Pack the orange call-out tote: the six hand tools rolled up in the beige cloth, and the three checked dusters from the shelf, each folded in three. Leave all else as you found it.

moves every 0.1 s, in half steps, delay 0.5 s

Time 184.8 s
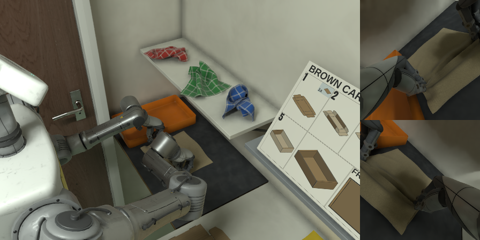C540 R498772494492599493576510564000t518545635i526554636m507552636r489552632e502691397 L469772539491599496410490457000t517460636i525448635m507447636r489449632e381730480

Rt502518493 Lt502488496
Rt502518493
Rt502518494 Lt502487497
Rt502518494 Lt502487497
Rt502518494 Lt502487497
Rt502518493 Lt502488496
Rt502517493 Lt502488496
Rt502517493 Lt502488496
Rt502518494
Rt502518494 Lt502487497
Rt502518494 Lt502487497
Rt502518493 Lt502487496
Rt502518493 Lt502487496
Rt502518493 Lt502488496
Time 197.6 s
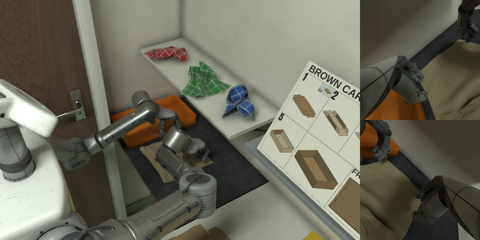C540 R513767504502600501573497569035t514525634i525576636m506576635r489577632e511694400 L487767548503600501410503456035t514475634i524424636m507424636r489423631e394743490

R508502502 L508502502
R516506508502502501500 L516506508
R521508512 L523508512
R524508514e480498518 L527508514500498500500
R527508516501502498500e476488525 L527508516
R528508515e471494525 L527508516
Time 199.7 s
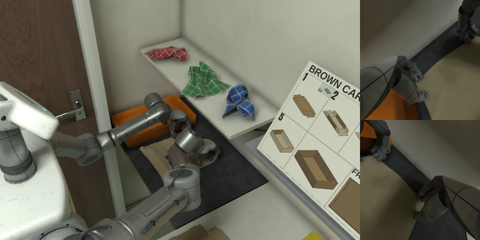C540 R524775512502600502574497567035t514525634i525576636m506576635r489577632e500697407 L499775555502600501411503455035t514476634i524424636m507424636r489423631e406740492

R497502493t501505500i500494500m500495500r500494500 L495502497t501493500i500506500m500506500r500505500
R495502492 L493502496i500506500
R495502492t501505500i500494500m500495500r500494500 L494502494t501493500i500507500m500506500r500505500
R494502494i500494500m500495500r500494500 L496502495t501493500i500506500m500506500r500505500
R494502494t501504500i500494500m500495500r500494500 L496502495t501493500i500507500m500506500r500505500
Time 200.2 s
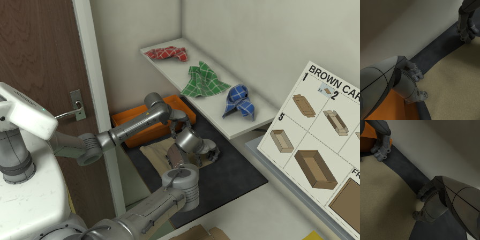C540 R524775512502600502574497567035t514525634i525576636m506576635r489577632e499697408 L499774555502600501411502455035t514475635i524424636m507424636r489423631e406740492

R495502492t501504500i500494500m500495500r500494500 L496504495t501493499i500507499m500506499r500505500
R495502492t501504500i500494500m500495500r500494500 L496504495t501492499i500507499m500506499r500505500
R494502494t501504500i500494500m500495500r500494500 L496504495t501492499i500506500m500505500r500505500
R494502494t501504500i500494499m500495500r500494500 L496502495i500504500m500504500r500505500
Rt501504500i500493499m500495500r500494500 L493502496t501494499i500505500m500505500r500505500
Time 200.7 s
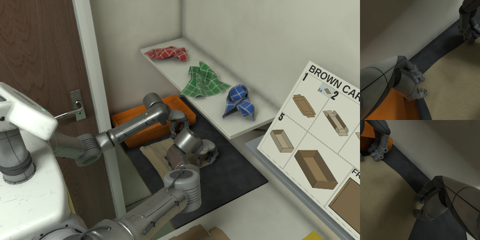C540 R523775511502600502574497568020t515531634i525566636m506568635r489567632e501697407 L497774555502600501411502455018t515469635i525435636m507434636r489432631e405740492

R496502495t501504501i500494500m500495500r500494499 Lt501494500i500506499m500505500r500505500
R494502494t501504500i500496500m500495500r500494499 L496502495m500505500r500505500
R495502492t501505500i500496499m500495500 L496502495t501495500i500504499m500505500r500505500
Rt501506500m500495500r500498500 L496502495t501494499m500505500r500505500
R496502495m500495500 Lt501493500r500505500
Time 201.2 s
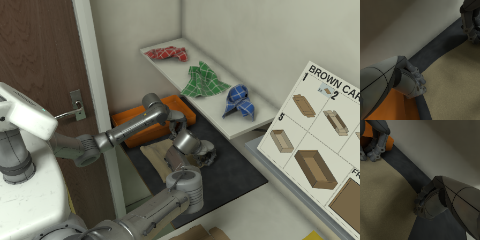C540 R522775510502600502574497567008t516536634i525558635m506561635r489558632e502697406 L496774554502600501410502455003t517462635i525443636m507441635r489439631e404741492

Rt501506500 L497502498
Rt501508499m500498499 Lt501495498
Rt502509499 Lt501490496i498507498m499504498
Rt501508497m500496498 Lt502488495i498508497
Rt502512496i498496499m500494498 Lt501488496m499504498
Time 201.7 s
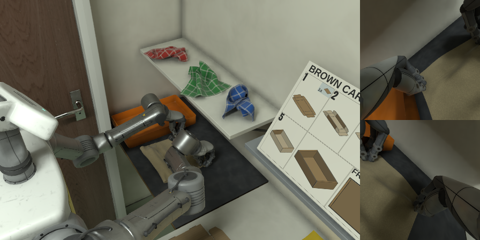C540 R522775509502600502574497567000t517541635i525552635m506554636r489551631e503697405 L495774554502600501410503456000t517457635i526446636m507447636r489447632e403741491

Rt502513495i498495498 Lt501488496
Rt502513496 Lt501488496
Rt501513496m499494497 Lt501488496
Rt501513496 Lt501488496
Rt501513496 Lt501488496
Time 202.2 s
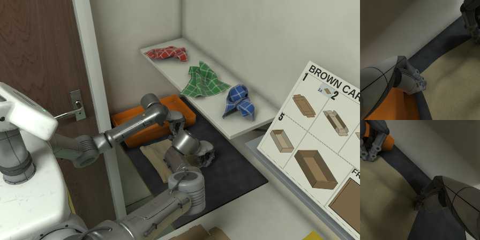C540 R522775509502600502574497567000t517543636i526553635m507555637r489551631e503696405 L495774554502600501410503456000t517456635i526448635m506448636r489448632e403741491

Rt501512496 Lt501488496
Rt501512496 Lt501488496
Rt501513496 Lt501488496
R498500496t501513496 L499498497t500496498i499498500m501495500r500495500
R498498496t501512496 L499494497t498511500i501486502m501486501r500484502
R498492496t501512496 L498490499t497520499i501477501m500476500r500475500
R498488496t501512496 L498488499t497521500i500477500m500482500r500482500
R499486495t501512496 L501488498t498513499i499483499m500486499
R499486495t501512496 Li498493499r500493499
R500488496t501512496 L502496497499500502500m500496500r500495499
R498492496t501512496 L503498499
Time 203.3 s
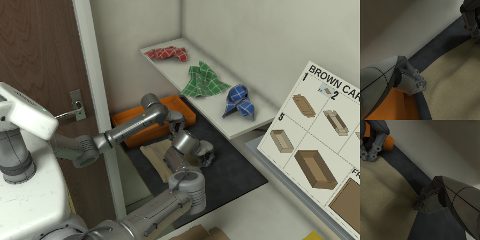C540 R522774509502600502574497567000t517544635i525553635m507554637r489551631e504696405 L495774554502600501410502455004t517460635i526441637m507440636r489438633e403741491

Rt501512496 L504498500498500503500
Rt501512496 L507496500498500503500
Rt501512496 L507496500500500504500
Rt501512496 L507496500500500504500
Rt501512496 L505498499498500503500
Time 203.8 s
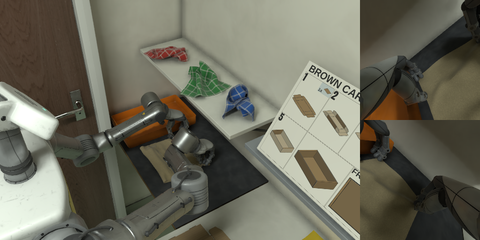C540 R521772509502600502574497567000t517544635i525553635m507554637r489551631e505695404 L495773554502600501411502455040t514477634i525421635m507421635r489421631e403741492

Rt501511496 L504498500498500503500
Rt501511497
Rt501511497 L503496499499500502500
Rt501511497 L502498497
Rt501511496 L499500497
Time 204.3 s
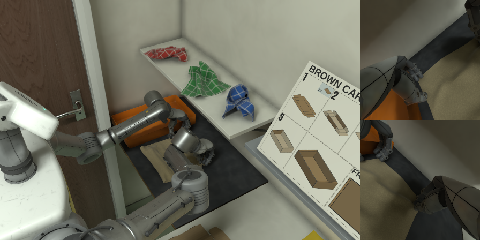C540 R521772509502600502574497567000t518545635i525554635m506552635r489551631e505695404 L497773555498600499411498455040t514477634i524421635m507421635r489420631e407738494

Rt501510496 L498506496
Rt501510496 L499506497
Rt501510497 L499506497
Rt501510497 L499504497
Rt501510497
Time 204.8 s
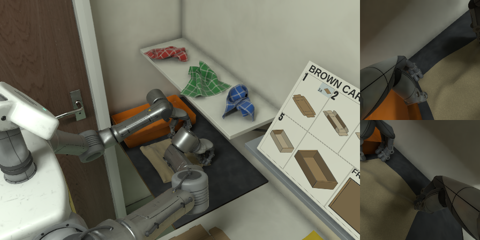C540 R521772509502600502574497567000t518545635i525554636m506551635r489551631e505695404 L498773555496600498411496455040t514477634i524421635m507421635r489420631e409737494

Rt501510497
Rt501510497 Li501500500
Rt501510497 Lm500499500
Rt501510497
Rt501510497
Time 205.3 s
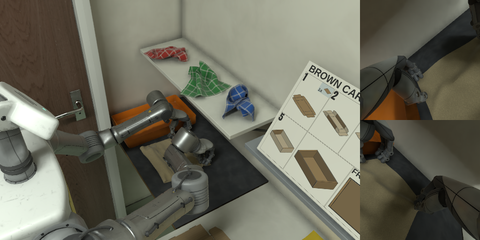C540 R521772509502600502574497567000t518545635i525554636m506551635r489551631e505695404 L498774555497600498411496455040t514477634i524421635m507421635r489420631e408738494

Rt501510496
Rt501510496 Lm499498500
Rt501510497
Rt501510497 Li500499501
Rt501511497 Lm500499501
Rt501510497
Rt501510497 Lm501501500
Rt501510496
Rt501510496
R499498497t501510497
Rt501510497
Rt501510497 Li500498500
Rt501510497
Rt501510497
Rt501510497 Li501498500
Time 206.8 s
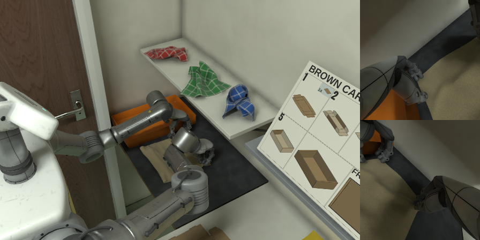C540 R521772509502600502574497567000t518545635i525554636m506551635r489551631e505695404 L498774555497600498411496455040t514478634i525421636m507420635r489420631e408738494

Rt501510496
Rt501510496
Rt501510497 Lm499500500
Rt501510497
Rt501510497
Rt501510497
Rt501510497
Rt501510497
Rt501510497
Rt501510496 Lm501501501
Rt501510496 Li500498500
Rt501510497
Rt501510497
Rt501509497i498495498m500498499r500501500
R499496497t499500499i500503501m500507501r500509501 Lm500499500
R499494497t497485500i501516501m501519501r500522502 Li500500501
R499494497t497483499i500518499m501524500r500524500
Rt497480499i500520499m500515499r500516500
R501496498i499513499m499511499r500509499
R501496498499502502500t499493500 Li500501500
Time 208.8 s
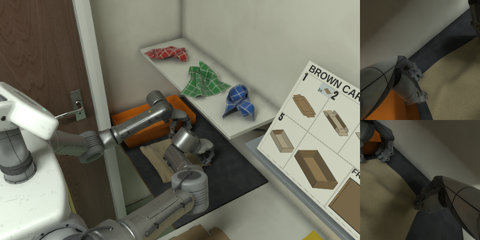C540 R521772509502600502574497567000t518545635i525555636m507552636r489552631e505695404 L498774555497600498411496455041t514478634i525420635m507422635r489420631e408738494

R501498498
R500498500498500503500
R502500501497500505500
R502500501498500503500
R502500501496500502500
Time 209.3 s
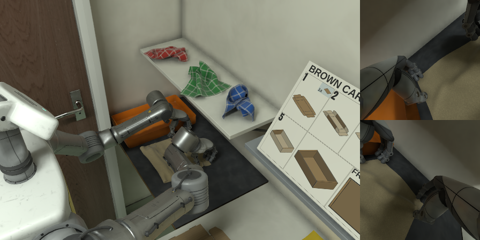C540 R522771509502600502574497567037t514524634i525578635m507577635r489578632e505694405 L498774555497600498411496455041t514478634i525420636m507421635r489420631e408738494

R500500500496500502500
R500500500498500503500 Li500501499
R501500498
R501502498
R498506496
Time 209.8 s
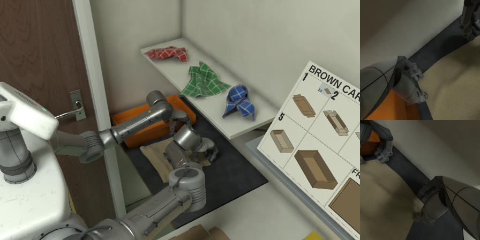C540 R522771510499600500574501567041t514522634i525579635m506579635r489580632e503694406 L498774555497600498411496455041t514478634i525420636m507421635r489420631e408738494

R498508496
R498508496
R499508495
R500506496
Li500500501
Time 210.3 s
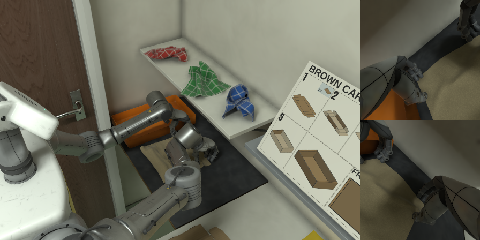C540 R522772511497600498574504567041t514522634i525579635m506579635r489580632e500695408 L498774555497600498411496455040t514478634i525421635m507421635r489420631e408738494

hold
hold
Rm500501501
R499500495t501503500i500499501m500499501r500497500 Lt500498500i500503500m500502500r500502500
Rt501506500i500496500m500496500r500494500 L498502496t501496500i500506500m500505500r500505500
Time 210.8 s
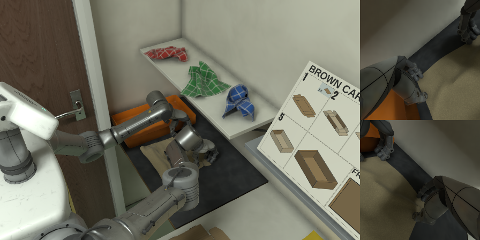C540 R522775511497600498574504567040t514522634i525579635m506579635r489580632e498696408 L498774555497600498411496455040t514478634i525421635m507421635r489420631e408738494

R497502493t501505500m500495500e495496504 L496502495m500505500
R496502491t501504500i500494500m500495500r500494500 L493504496t501496501i500507500m500505500r500505500
R495502490t501504500m500495500r500494500 L493504496i500507500m500505500r500504500
R493502491i500495500m500495500r500494500 L491504495t501496500i500507499m500505500r500504500
R493502491t501503500i500494500m500495500r500494500 L492504493t501494500i500508499m500505500r500504500
R492502490t501503500i500494500m500495500r500494500 L491504495i500507500m500505500r500504500
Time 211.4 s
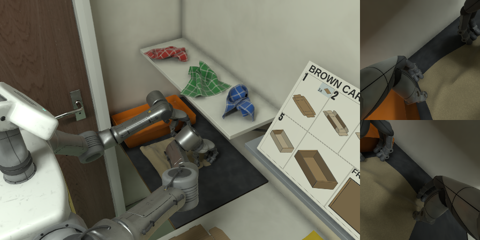C540 R522775511497600498574503567035t515526634i525578635m506577635r489575632e499696408 L498774555497600498411496455035t514475634i525424636m507424635r489423631e408738494

R492502490t501503500i500494500m500495500r500494500 L491504495t501496500i500506500m500505500r500504500
R493504491t501504500i500493499m500495500r500494500 L491504495t501495500i500507500m500505500r500504500
R495504492i499492499m500495500r500494500 L492504493t501495500i499508499m500505500r500504500
R493504491t501504500i499492499m500495500r500494500 L491504495t501495500i499508499m500505500r500504500
R495502490t501504500m500495500r500494500 L493504496t501495500i499508499m500505500r500504500
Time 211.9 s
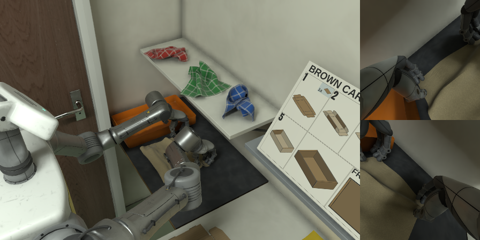C540 R521775510497600498574503567023t515531634i525572636m506569635r489566632e500695408 L497774554497600498411496455021t515469634i525432636m507431635r489430631e407739493

R495502490500500500500i500494500m500495500r500494499 L491504495502500501500t501495500i500507500m500505500r500505500
R495502490501500498500t501504501i500494500m500495500 L491504495503500499500t501495500i500507499m500505500r500505500
R493502489t501504500i500493499m500495499r500497500 L491504495501500498500t501495500i500505499m500506500r500505500
R493504491501500498500t501505500i499491499m500494500 L491502495501500498500t501495500i499501499m500506500r500505500
R495504492501500498500t501506500i499492499m500495500 L491502495501500498500t501495500r500505500
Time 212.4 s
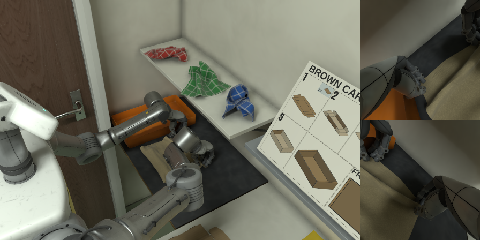C540 R520775509497600499574503567010t516536634i525565636m506561635r489557632e502695407 L496774554497600498411496455006t517462634i525440636m507439636r489436631e406739493

R496502491501500498500i499498499 L493502496501500498500t501494499i499501499m500501499r500505500
R496502491t501507500i499499499m500498499 L496502495501500498500t501494498i499506499m500502499r500504500
R497504493t501507498i499494498m500495498 Lt501490496i498509498m499504498
R498504496500500500500t502512496i499491497m499494497 L497502498t501490496i498509497
Rt502515494i498489496m499493497 Lt501489496
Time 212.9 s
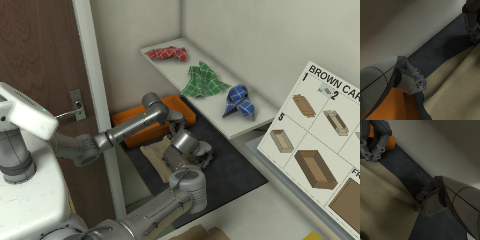C540 R519775508499600500574500567000t517541635i526557637m507554636r489551632e504695405 L494774553499600499411499455000t517455635i525444636m507447636r489445631e403741492

Rt502515495 Lt501489496
Rt502515495 L498502499t501488496
Rt502516495 Lt501488496
Rt502516495 Lt501488496
Rt502516495 Lt501488496
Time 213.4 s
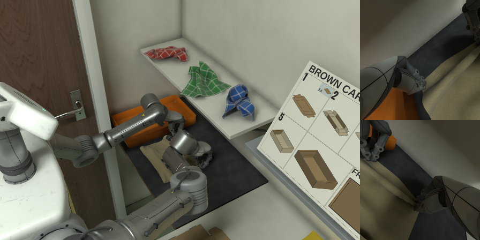C540 R519775508500600501574500567000t517541636i526554636m506553636r489551632e505695404 L494775553500600500411500455000t518455635i525447635m506448635r489449631e402741491

Rt502516495 Lt501488496
Rt502516495 Lt501488496
Rt502516495 Lt501488496
Rt502516495 L498500499t501489496i499506498m500502499r499499500
Rt502516495 L498492499t500499498i500496501m501494500r499492501
Rt502516495 L501484498t498512500i501486501m501483501r500484502
Rt502516495 L501476498t497518500i500478500m500477500r500475502
Rt502516495 L501476498t497518500m500483500r500483500
Rt502516495 L500480496i499488499m500490500r500490498
Rt502516495 L499486495r500498498
Rt502516495 L493490491
Rt502516495 L488490488500498500500
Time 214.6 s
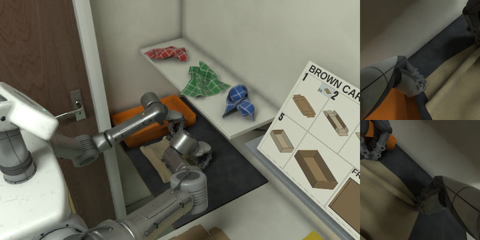C540 R519775508500600500574500567000t517541636i525554636m506553636r489551632e505695404 L494772553500600500411500455014t516464635i526435636m507433636r489432633e403741492

Rt502516495 L488490486
Rt502516495 L488492486
Rt502516495 L488496488
Rt502516495 L492498490500498500500
Rt502516495 L497498493
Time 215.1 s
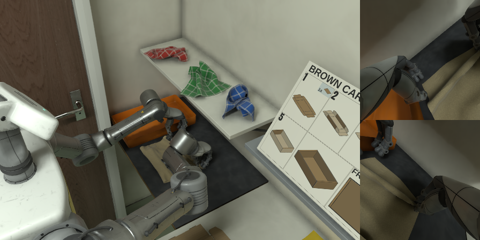C540 R519775508500600500574500567000t517541636i525554636m506553636r489551632e505695404 L493769551500600500411500455035t514475634i525423635m507423636r488423631e401741492

Rt502516495 L498502496
Rt502516495 L499508497
Rt502516495 L499512497
Rt502516495 L499516497
Rt502516495 L499516497
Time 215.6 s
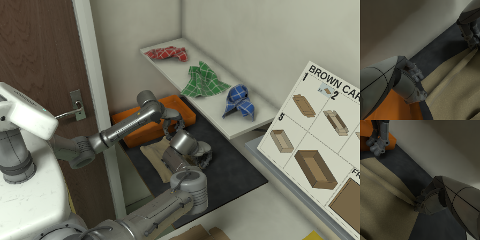C540 R519775508500600500574500567000t517541636i525554636m506553636r489551632e505695404 L491768549500600500411500454035t514475634i525423635m507423636r488423631e399742491

Rt502516495 L499516497
Rt502516495 L499516497
Rt502516495 L499512497
Rt502516495 L500508500
Rt502516495
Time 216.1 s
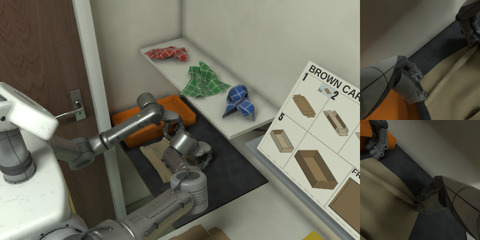C540 R519775508500600500574500567000t517541636i525554636m506553636r489551632e505695404 L490771549500600500411500454035t514475634i525423635m507423636r488423631e399743490

Rt502516495 L499502497
Rt502516495
Rt502516495
Rt502516495 Lt500497500i500502500m500502500r500502500
Rt502516495 Lt501495500i500504500m500505500r500505500
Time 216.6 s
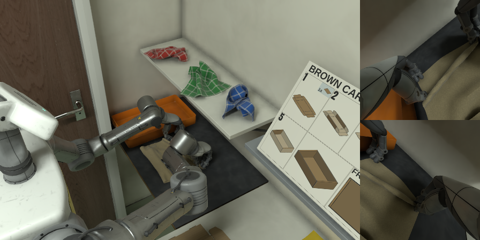C540 R519775507500600501574500567000t517541636i525554636m506553636r489551632e505696404 L491775549501600500411500454035t514475634i525424635m507424635r488423631e399744489

Rt502516495 L500502500i500505500
Rt502516495 L502502501t501495500i500505500m500505500r500505500
Rt502516495 L504502500t501495500i500505500m500505500r500505500
Rt502516495 L504502500i500505500m500505500r500505500
Rt502516495 L504502500t501495500i500505500m500505500r500505500
Rt502516495 L504502500t501495500i500505500m500505500r500505500
Rt502516495 L504502500t501495500i500506500m500505500r500505500
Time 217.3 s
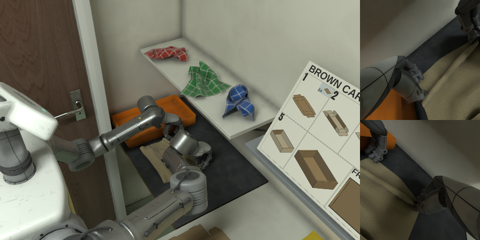C540 R519775507500600500574500567000t517541636i525554636m506553636r489551632e505696404 L491775549500600500411500454028t515472634i525428635m507428635r488428631e399744489

Rt502516495 L504502500t501495500i500506500m500505500r500505500
Rt502516495 L504504500t501494500i500506500m500505500r500505500
Rt502516495 L504504500t501494500i500507500m500505500r500505500
Rt502516495 L503504499t501494500i500507500m500505500r500505500
Rt502516495 L503504499t501493500i500507499m500506500r500505500
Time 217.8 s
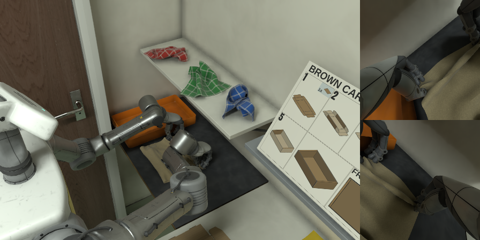C540 R519775507500600500574500567000t517541636i525554636m506553636r489551632e505696404 L492775550500600500411500454016t516467635i525434636m507436635r488436631e400743490

Rt502516495 L503504499t501493500i500507498m500506500r500505500
Rt502516495 Lt501495499i500504499m500501500r500504500
Rt502516495 Lt502489497i499506498m499503499
Rt502516495 Lt502484495i498508497m499505498
Rt502516495 L501504498t502484495
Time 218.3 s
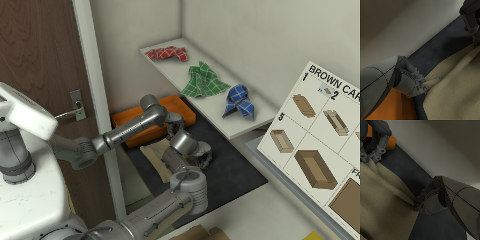C540 R519775507500600500574500567000t517541636i525554636m506553636r489551632e505696404 L494774551500600500411500454001t517461635i525443636m507444636r488444631e402742490

Rt502516495 Lt502484495m500504498
Rt502516495 Lt502484495i497507497
Rt502516495 Lt502484495
Rt502516495 Lt502484495
Rt502516495 Lt502484495
Rt502516495 Lt502484495
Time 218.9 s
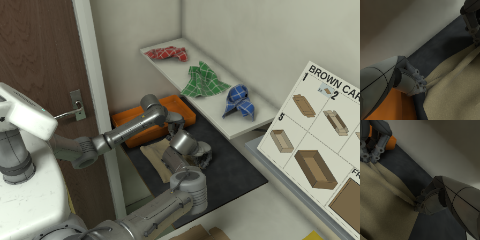C540 R519775507500600500574500567000t517541636i525554636m506553636r489551632e505696404 L494774551500600500411500454000t517460636i526447635m506447636r489448631e402742490

Rt502516495 Lt502484495
Rt502516495 Lt502484495
R498500496t502516495 L499500497t502484495
R495494492t502516495 L498492496t502484495
R493484491t502516495 L493482496t502485495
R491474492t502516495 L491472495t502485495
R492468490t502516495 L490464494t502485495
R490468489t502516495 L488462493t502485495
R489468491t502516495 L488462493t502485495
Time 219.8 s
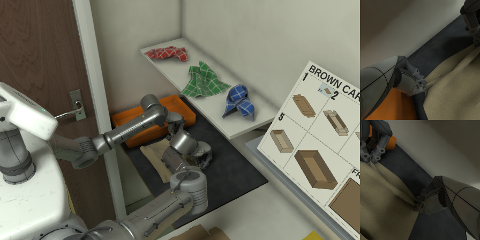C540 R518774507500600500574500567000t517541636i525554636m506553636r489551632e505695404 L494774551500600500411500454000t517460636i526446636m507447636r489448631e402742490

R487466490t502516495 L488464493t502485495
R486468489t502516495e511474502 L486464492t502485495
R485468486t502516495e512476500 L485464491t502485495
R485468486t502516495 L480464490t502485495
R480468483501500498500t502516495 L477462488t502485495
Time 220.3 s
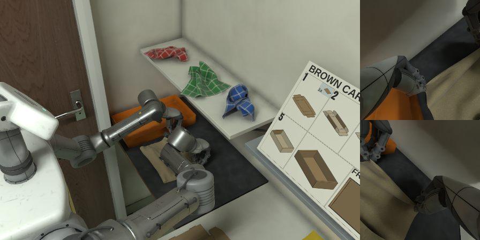C540 R516767506500600501574499567000t517541636i525554636m506553636r489551632e510691402 L491766550500600500411500454000t517460635i526446635m507447636r489448631e400742492

R476468481t502516495 L473464484501500498500t502485495
R475468480501500498500t502516495 L469466481502500497500t502485495
R473470479501500498500t502516495 L466470482t502485495
R473476479501500498500t502516495 L466474482501500498500t502485495
R471482478501500498500t502516495 L466480479501500498500t502485495
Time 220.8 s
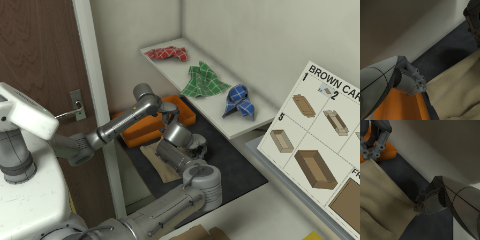C540 R512760503500600501574499567000t517541636i525554636m506553636r489551632e513686401 L487758548500600500411500454000t517460635i526446635m507447636r489448631e397741493

R468486476502500497500t502516495e505494496 L464484478501500498500t502485495
R466488475t502516495e504492498 L461488476501500498500t502485495
R466490475501500498500t502516495e502494501 L459488475502500497500t502485495
R468492476501500498500t502516495 L462490477t502485495
R473494479501500498500t502516495 L469492481t502485495
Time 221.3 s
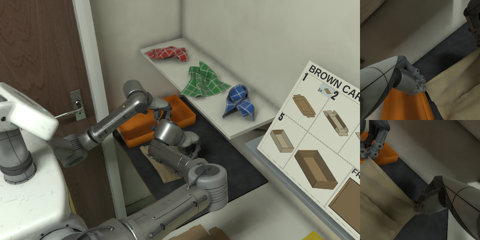C540 R504752498503600503574496567000t517541636i525554636m506553636r489551632e517683398 L478750543503600502411504454000t517460635i526446636m507447636r489448631e389743492

R481494484t502516495 L476494486500500500500t502485495
Rt502516495 Lt502485495
R498498496t502516495 Lt502485495
Rt502516495 Lt502485495
Rt502516495 Lt502485495
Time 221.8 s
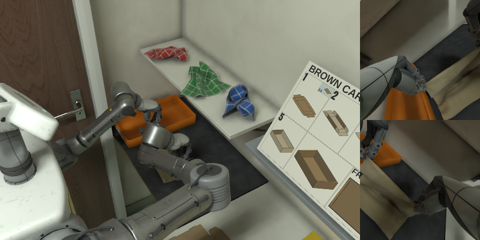C540 R496750493505600505574493567000t517541636i525554636m506553636r489551632e519681397 L469747538506600503412506454000t517460635i526446636m507447636r489448631e380745489

Rt502516495 Lt502485495
Rt502516495 Lt502485495
Rt502516495 L498498499t502485495
Rt502516495 Lt502485495
R500498496t502516495 L498496499t502485495
R499494495t502516495 L497494498501500498500t502485495
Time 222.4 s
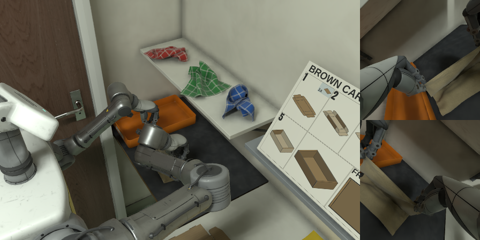C540 R495750492505600505574493567000t517541636i525554636m506553636r489551632e519681397 L467747537506600503412507454000t517460635i526446636m507447636r489448631e379746488

R496490495t502516495 L495490497t502485495e505500496
R496488495501500498500t502516495 L495488497t502485495
R496486495t502516495 L495488497t502485495
R497486493t502516495 L495488497t502485495
R497484493t502516495 L495486497t502485495
R496484495t502516495 L495484497t502485495
R494484494t502516495 L495484497501500498500t502485495
R494484494501500498500t502516495 L495484497t502485495
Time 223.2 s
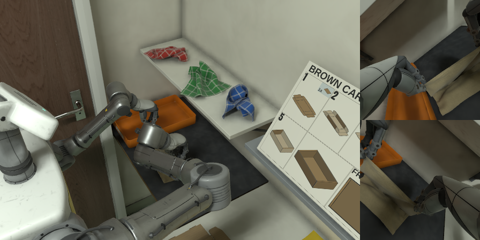C540 R494748492506600505574492567000t517541636i525554636m506553636r489551632e519680397 L467745536507600503412507454000t517460635i526446636m507447636r489448631e379746487

R497484493t502516495 L493486496t502485495
R499486495t502516495 L495488497t502485495
R498490496t502516495 L497490498t502485495
R498492496t502516495 L497490498t502485495
R498492496t502516495 L497492498t502485495
